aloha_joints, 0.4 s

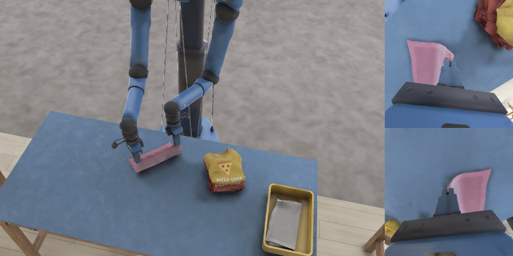R joints -9 34 54 7 -78 -125, 661 -97 139, 17 15 -97, -71 -67 -22, 4. L joints -25 12 89 -12 -95 -24, 507 70 139, 17 15 -97, 71 66 23, 3. Torso joints 798. Base. Camera 1659 400 1691, -63 -14 -77, -23 97 1
[-0.432, 0.205, 1.551, -0.211, -1.663, -0.420, 0.03, -0.156, 0.595, 0.948, 0.127, -1.354, -2.181, 0.04, 0.798, 0.000, 0.000, 0.000]

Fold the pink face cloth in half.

[-0.358, 0.244, 1.435, -0.158, -1.593, -0.475, 0.04, -0.189, 0.770, 0.566, 0.101, -1.183, -2.164, 0.03, 0.798, 0.000, 0.000, 0.000]
